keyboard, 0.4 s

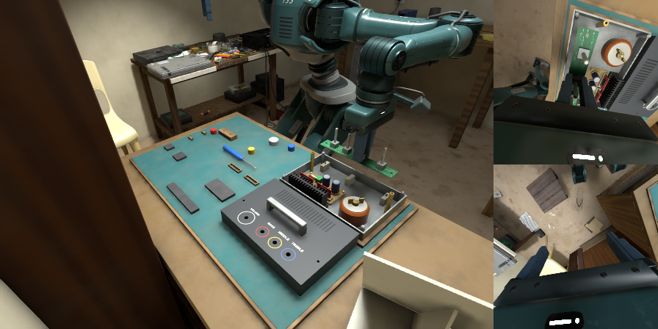R -167 170 1270, 0 100 0, 24 0 -97, 110. L 232 365 529, -1 100 0, -78 -1 -62, 15. Base. Camera 477, -4 58 81, 100 6 0

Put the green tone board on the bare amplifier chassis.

L> f42 s1 x8
